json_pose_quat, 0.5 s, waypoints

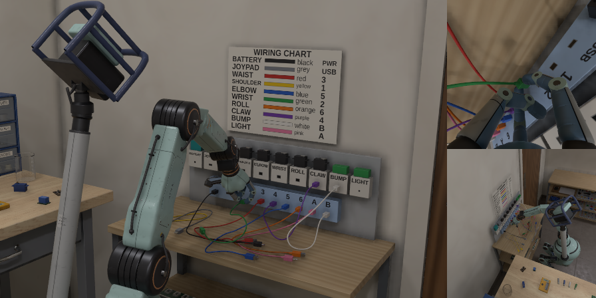R 599 67 74, 55 0 -84, 84 -2 55, 20, tips 0 28 100, 13 2 142, -13 2 142. Base. Camera -942 -800 652, 83 51 -22, 53 -85 1
{"arm": {"position": [0.599, 0.067, 0.074], "rotation": [0.200, 0.686, 0.670, 0.202], "gripper": 0.020, "thumb": [0.000, 0.028, 0.100], "index": [0.013, 0.002, 0.142], "middle": [-0.013, 0.002, 0.142]}, "base": [0.000, 0.000, 0.000]}

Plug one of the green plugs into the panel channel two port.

{"arm": {"position": [0.618, 0.067, 0.075], "rotation": [0.208, 0.686, 0.666, 0.205], "gripper": 0.005, "index": [-0.004, 0.001, 0.132], "middle": [0.005, 0.001, 0.133]}}
